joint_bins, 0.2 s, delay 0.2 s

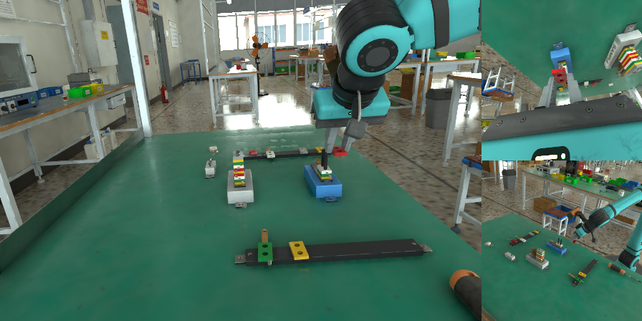R joints 8 -2 109 -35 65 85, 644 -198 132, 10 -54 -84, 98 18 0, 21. Base. Camera 714 396 314, 18 -93 -33, -98 -17 -6

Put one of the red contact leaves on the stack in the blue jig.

135 131 126 129 124 123 36 128 128 128
